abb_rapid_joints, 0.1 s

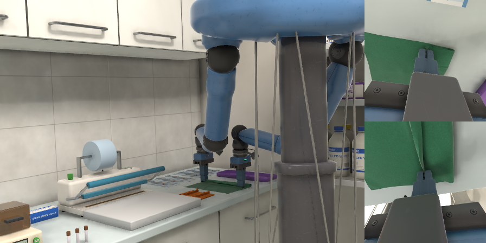R joints -41 22 78 0 -100 -5, 448 105 21, 0 0 -100, 72 -69 0, 2. L joints 5 26 72 0 -98 41, 592 258 23, 1 0 -100, 71 -70 0, 2. Torso joints 764. Base. Camera -1376 399 418, 100 -2 -6, -3 -100 -4
T_ROB_R: MoveAbsJ [-40.9,21.8,78.4,0.2,-100.1,-5.0], vmax, fine, tool0;
T_ROB_R: g_MoveTo 1.7;
T_ROB_L: MoveAbsJ [4.6,26.1,71.9,-0.3,-97.7,40.9], vmax, fine, tool0;
T_ROB_L: g_MoveTo 1.8;
Set_torso [764.4];
Set_base [0.0,0.0,0.0];

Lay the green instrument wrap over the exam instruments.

T_ROB_R: MoveAbsJ [-41.0,21.8,78.4,0.2,-100.1,-4.9], vmax, fine, tool0;
T_ROB_R: g_MoveTo 25.7;
T_ROB_L: MoveAbsJ [4.7,26.0,71.9,-0.2,-97.7,40.8], vmax, fine, tool0;
T_ROB_L: g_MoveTo 25.8;
Set_base [0.1,0.0,0.0];
